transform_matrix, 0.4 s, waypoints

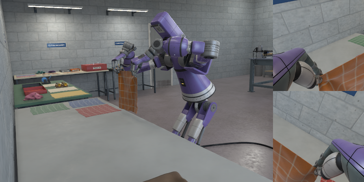R 538 -98 1113, 11 20 -97, 98 13 14, 0, tips 14 45 123, 22 51 126, 3 49 126, -13 47 122. L 540 138 1113, 7 -37 -93, -98 16 -14, 0, tips 14 -48 122, 22 -53 127, 3 -45 124, -13 -47 122. Base. Camera 1193 1342 1257, -47 -86 -18, -87 49 -5
right matrix: -0.150 0.983 0.109 0.538 0.971 0.126 0.202 -0.098 0.185 0.137 -0.973 1.113; gripper: 0.000; thumb: 0.014 0.045 0.123; index: 0.022 0.051 0.126; middle: 0.003 0.049 0.126; ring: -0.013 0.047 0.122
left matrix: -0.197 -0.978 0.069 0.540 -0.915 0.158 -0.372 0.138 0.353 -0.136 -0.925 1.113; gripper: 0.000; thumb: 0.014 -0.048 0.122; index: 0.022 -0.053 0.127; middle: 0.003 -0.045 0.124; ring: -0.013 -0.047 0.122
base: 0.000 0.000 0.000

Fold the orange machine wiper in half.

right matrix: -0.150 0.983 0.109 0.528 0.971 0.126 0.201 -0.098 0.184 0.136 -0.973 1.109; thumb: 0.020 0.077 0.106; index: 0.019 0.028 0.115; middle: 0.005 0.038 0.119
left matrix: -0.200 -0.977 0.069 0.529 -0.914 0.161 -0.373 0.137 0.354 -0.138 -0.925 1.109; thumb: 0.020 -0.075 0.106; index: 0.019 -0.028 0.115; middle: 0.005 -0.036 0.119
